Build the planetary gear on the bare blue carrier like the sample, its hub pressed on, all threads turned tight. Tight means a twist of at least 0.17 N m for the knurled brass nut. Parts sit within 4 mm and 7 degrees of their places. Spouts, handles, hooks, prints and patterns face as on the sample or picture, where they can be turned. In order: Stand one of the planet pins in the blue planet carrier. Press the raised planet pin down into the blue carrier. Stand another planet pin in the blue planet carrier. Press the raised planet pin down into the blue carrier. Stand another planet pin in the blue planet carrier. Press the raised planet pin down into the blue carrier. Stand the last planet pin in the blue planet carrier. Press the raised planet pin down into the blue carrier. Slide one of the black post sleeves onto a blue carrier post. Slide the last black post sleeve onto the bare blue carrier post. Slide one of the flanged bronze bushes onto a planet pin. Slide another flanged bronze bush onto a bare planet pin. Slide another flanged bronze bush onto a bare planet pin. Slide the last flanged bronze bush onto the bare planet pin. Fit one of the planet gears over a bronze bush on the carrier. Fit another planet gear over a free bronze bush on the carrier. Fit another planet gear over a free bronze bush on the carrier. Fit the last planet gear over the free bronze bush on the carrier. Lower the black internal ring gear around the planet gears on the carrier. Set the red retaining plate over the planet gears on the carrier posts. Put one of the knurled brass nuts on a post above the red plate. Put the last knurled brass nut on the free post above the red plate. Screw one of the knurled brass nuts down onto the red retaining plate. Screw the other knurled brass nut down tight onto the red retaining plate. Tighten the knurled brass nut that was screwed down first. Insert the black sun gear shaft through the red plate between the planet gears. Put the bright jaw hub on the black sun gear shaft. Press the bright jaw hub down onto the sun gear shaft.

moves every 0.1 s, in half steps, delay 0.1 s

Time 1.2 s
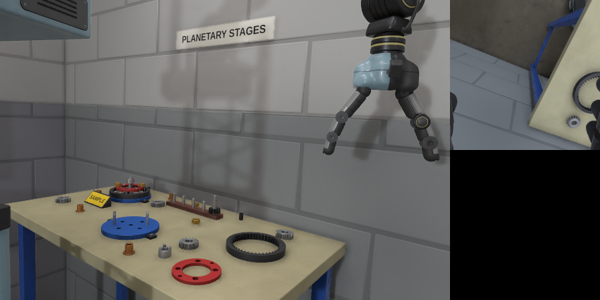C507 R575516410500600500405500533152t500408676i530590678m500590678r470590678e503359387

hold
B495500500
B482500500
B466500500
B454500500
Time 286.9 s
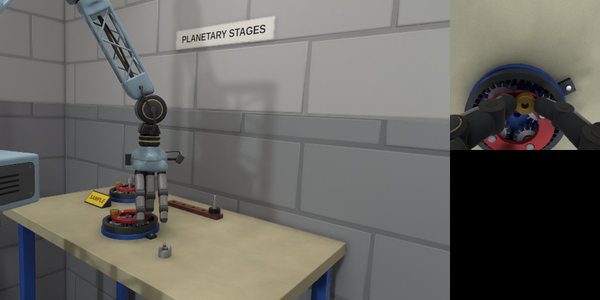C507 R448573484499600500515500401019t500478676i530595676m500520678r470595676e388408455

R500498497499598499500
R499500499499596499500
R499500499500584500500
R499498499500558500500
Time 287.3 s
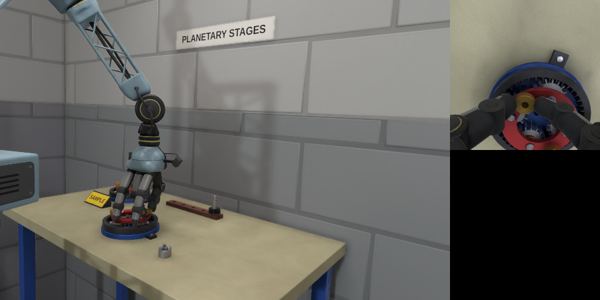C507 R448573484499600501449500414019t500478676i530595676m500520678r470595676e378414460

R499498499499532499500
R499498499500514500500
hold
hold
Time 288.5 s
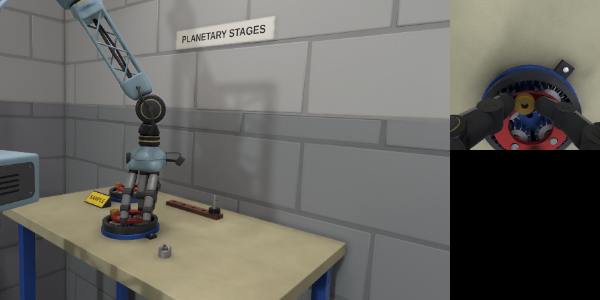C507 R448573484500600500507500400023t500476676i530595676m500522678r470595676e387409455

R500498500500398500500t500495499
R500498500500396500500i500502499r500502499
R500500500500394500500t500498500i500511494r500511494e545484478
R500500500500392500500i500519489r500517491
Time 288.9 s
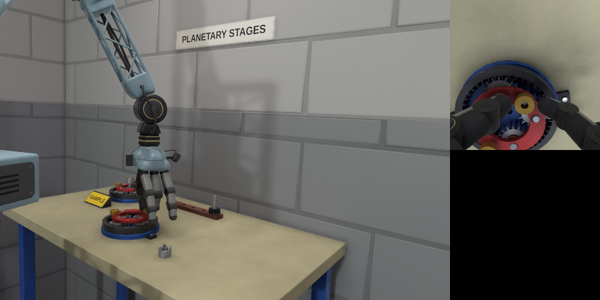C507 R448573484500600500574500433031t500471676i530598675m500526678r470598674e396405450

R501500501500392500500i500520488r500517490
R501498501500392503500i500517489r500514490
R500500500500392503500i500511492r500512491
R500500500500392500500i500507495r500510493
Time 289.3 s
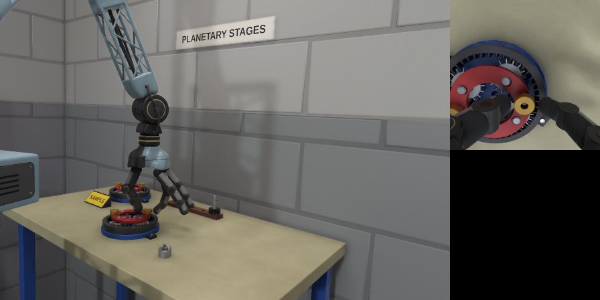C507 R448573484500600499600500507031t500471676i530621660m500526678r470618662e407402445

R500498500500394500500i500503497r500506495
R500498500500394500500r500502498
R500500500501392501500i500502498r500502498
R500500500501392501500
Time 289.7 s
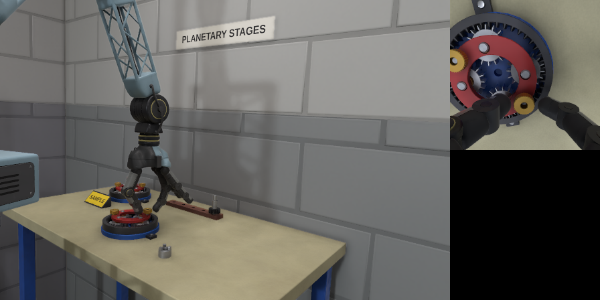C507 R448573484500600500565500576031t500471676i530624658m500526678r470621661e416400440

R500500500500394500500
R499500499500394500500
R499500499500392500500
R501500499500392500500
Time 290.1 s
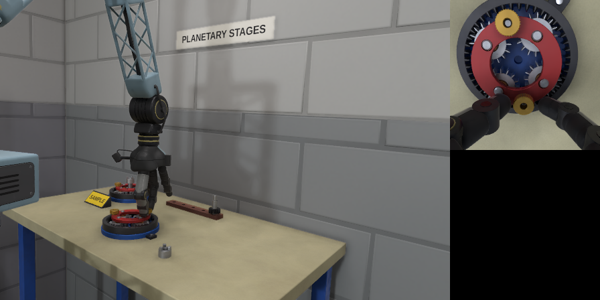C507 R448573484501600500491500600031t500471676i530624657m500526678r470623659e426400436

R500500500500394500500t500501500m500499500r500502498
R499500499500398500500t500505500m500496500
R499500499500402500500m500495500
R500500500500422500500t500505500m500495500
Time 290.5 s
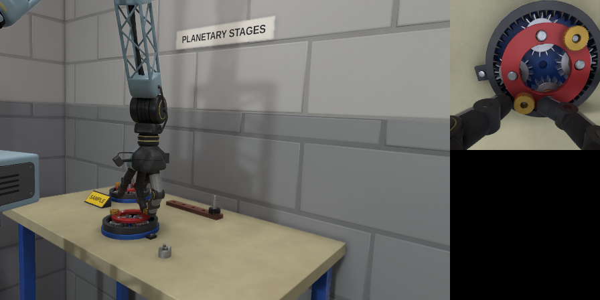C507 R447573483501600500425500566025t500475676i530624657m500523678r470622659e435401431

R500500500500450500500t500505500m500495500
R500500500500484500500t500501500m500499500
R500500500500514500500t500504499i500498502m500494498r500502498
R499500501500548500500t500507497i500493506m500488495r500498502
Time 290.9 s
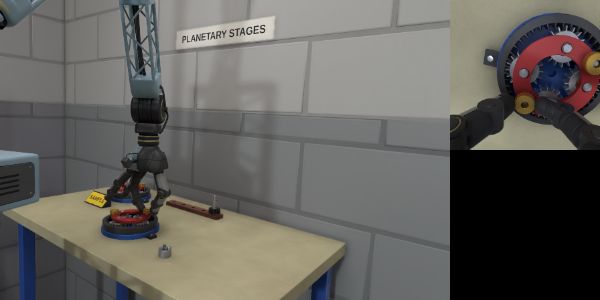C507 R448573483501600500414500552021t500476676i530624657m500521678r470622660e437401430

R500500500500578500500t500510496i500493506m500485494r500494505
R500500500500596500500i500492506r500492506
R500500500501604501500t500510497i500492506m500485495r500492506
R500498500501608501500i500492506r500494504
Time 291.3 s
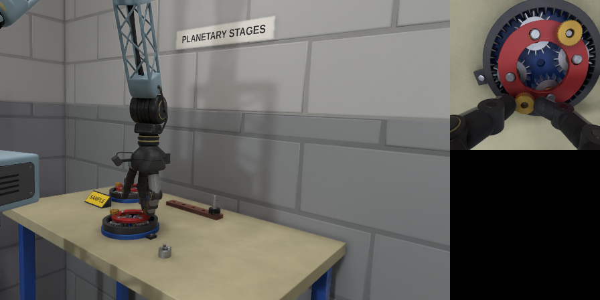C507 R448573484500600500463500593019t500477676i530615665m500519678r470611668e430400434

R500498500500608500500i500492505r500498501
R500500500500608500500i500492505
R500500500500608500500i500492505r500503498
R500500500500608500500i500492505
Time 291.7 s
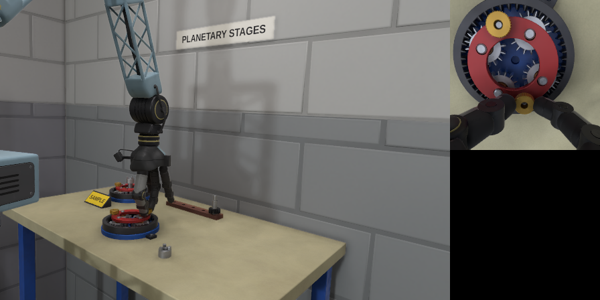C507 R448573484500600500532500595019t500477676i530606670m500519678r470604673e423400437

R500500500500608500500i500493504r500504497
R500500500500606500500
R500500500500606500500
R500500500500608500500
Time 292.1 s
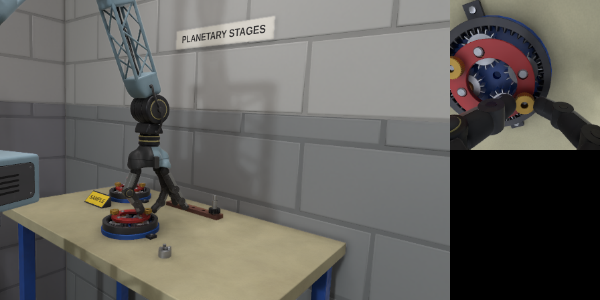C507 R448573484500600500594500535019t500477676i530599675m500519678r470602674e411401443

R500500500500608500500i500498501e445512529
R500500500500608500500
R500500500500608500500
R500500500500606500500
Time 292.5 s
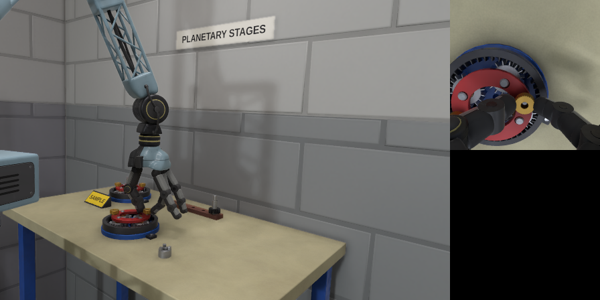C507 R448573484499600500590501457019t500478676i530597676m500520678r470602674e401403449

R500500500499606499500
R500500500499606499500
R500500500500604500500
R500500500500602500500
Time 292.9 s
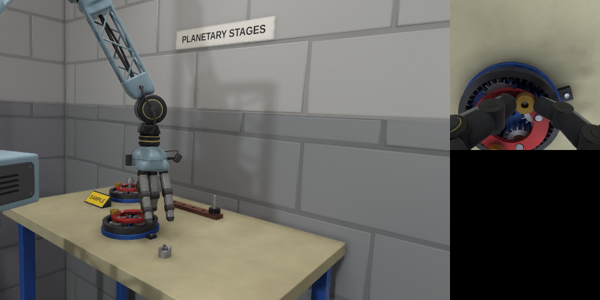C507 R448573484500600500542500409019t500478676i530597676m500520678r470602674e392406453

R499500499500600500500
R499500499499598499500
R500500500499596499500
R500500500500584500500
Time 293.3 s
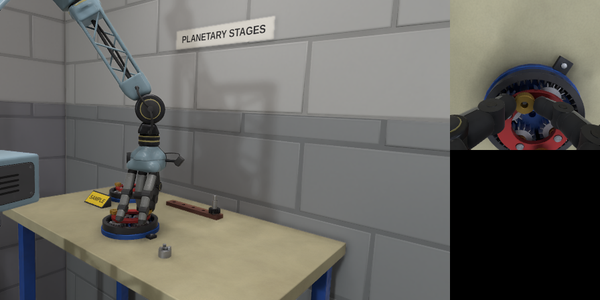C507 R448572484500600500463500407019t500478676i530597676m500520678r470602674e379413459

R500500500500560500500
R501498499500534500500
hold
R500500500
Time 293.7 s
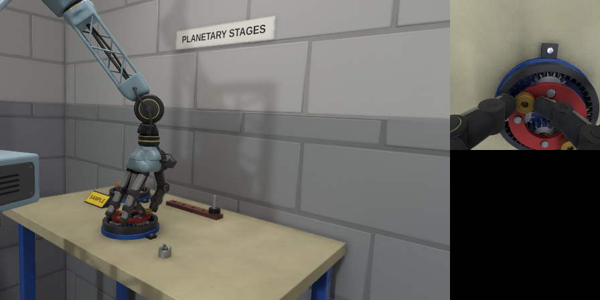C507 R448572484500600501437501423019t500478676i530597676m500519678r470602674e376415460

hold
hold
R500500500499488501500t500505498m500492497r500503498
R501500499499470501500t500501500m500499500r500501500
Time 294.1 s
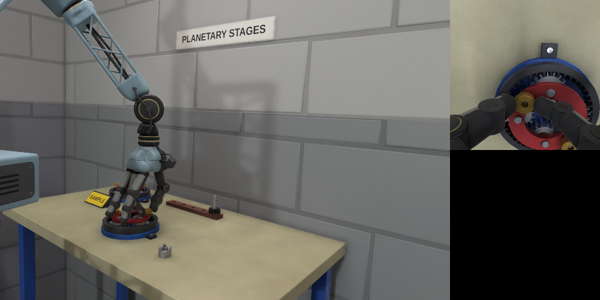C507 R447572484500600500439500420019t500478676i530597676m500520678r470602674e376415460

R501500499500442500500t500499500m500501500
R500498500500418500500r500501499
R500498500500404500500t500499500m500501500
R500500500500402500500t500499500e543476479
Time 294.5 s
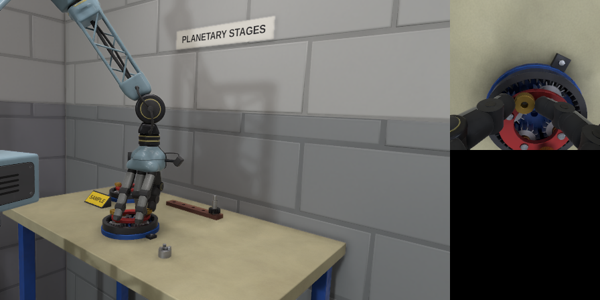C507 R448572484500600500489500401023t500476676i530597676m500522679r470601674e383411457

R500500500501400501500t500496500i500505497m500505500r500502499
R501500499501398501500t500494499i500515491m500505499r500513492
R503498500500396500500t500496499i500520487m500504499r500515490
R500500500500394500500t500498500i500516489m500501500r500510493
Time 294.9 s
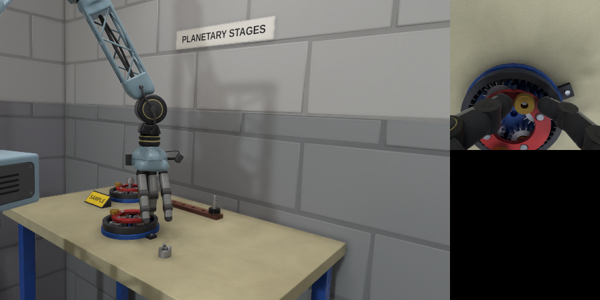C507 R448573484500600500560500420031t500472676i530610668m500526678r470612668e394406452

R499500501500392500500i500513490r500506495
R500500500500392500500i500509493r500505495
R500498500501394501500t500501500r500505496
R500498500501394501500
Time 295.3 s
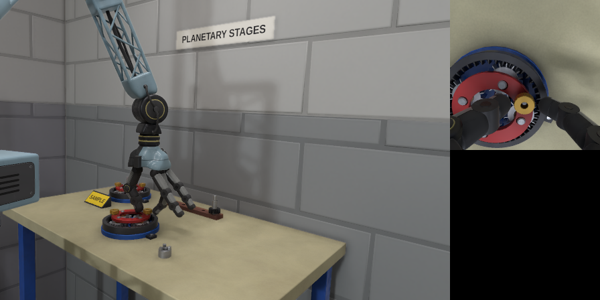C507 R448573484500600500599500487032t500471676i530624658m500526678r470615665e404402447

R501500499500392500500i500501499r500506495
R501500501500392500500r500505496
R499500501499392501500r500505496
R500500500500394500500
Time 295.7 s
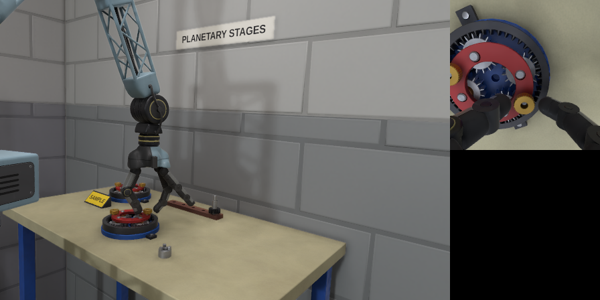C507 R448573484500600500584500554031t500472676i530624657m500526678r470621660e412401443

R500500500500394500500
R500498500500392500500r500502498
R500500500500392500500
R499500499500394500500r500503497e539500478
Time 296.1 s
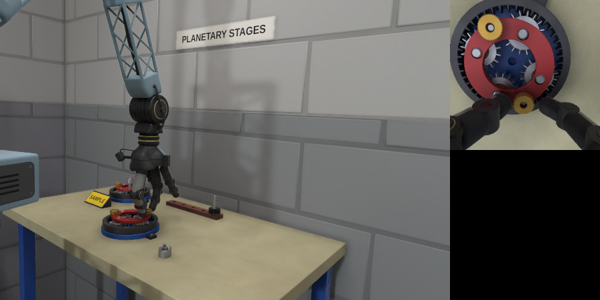C507 R448573484501600500521500598031t500472676i530625657m500526678r470622659e421400438

R499500499500394500500
R499500499500394500500m500499500r500503498
R501500499500396500500t500504500m500495500
R501500499500402500500t500505500m500495500
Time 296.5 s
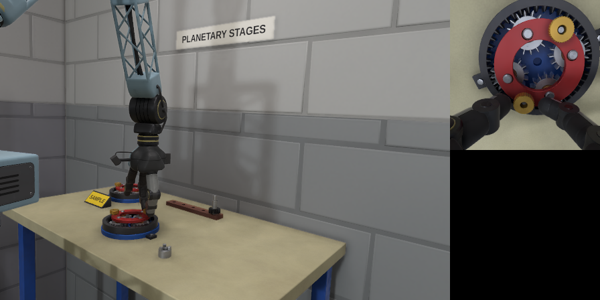C507 R448573484501600500437500578029t500472676i530625657m500525678r470623658e432400432

R500500500500424500500t500505500m500494500
R499500499500450500500t500505500m500494500
R500500500500484500500t500501500m500499500
R500500500499514501500t500503498i500498502m500493497r500498502
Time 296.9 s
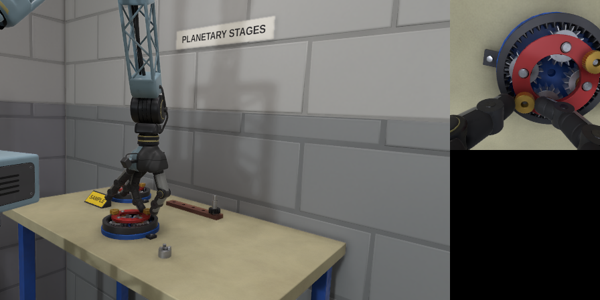C507 R448573483501600500412500547021t500476676i530625657m500521679r470624657e437401430

R500500500499548501500t500507497i500493506m500488495r500493506
R500500500500578500500t500509497i500493506m500484494r500493506
R500500500500596500500i500492506m500485494r500492506
R500500500500604500500t500509497i500492506r500492506
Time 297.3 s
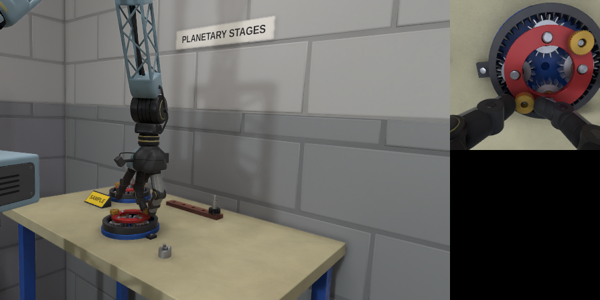C507 R448573484500600500446500584019t500477675i530618663m500519678r470617663e431400433

R500500500500608500500i500492506r500492506
R500498500500608500500i500492505m500486495r500492505
R500498500500608500500i500492505r500492505
R500500500500606500500i500492505r500492505
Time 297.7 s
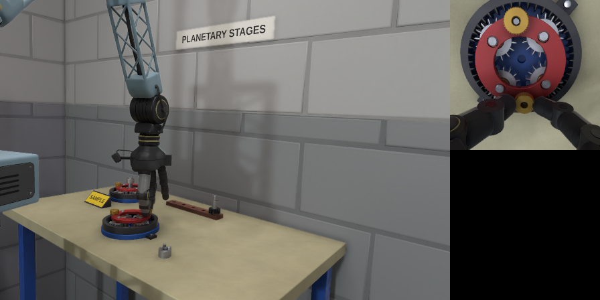C507 R448573484500600500523500597019t500477675i530607670m500519678r470607670e422400437

R500500500500606500500i500492505r500492505
R500500500500608500500i500493504r500492504
R500500500500608500500
R500500500500608500500e446506527
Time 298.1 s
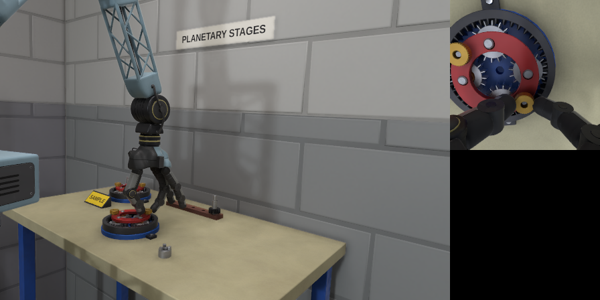C507 R448573484499600500585501552019t500477675i530599675m500519678r470598675e414401442

R500500500499608499500i500498501r500497501
R500500500499606499500
R500500500500606500500
R499500499500608500500
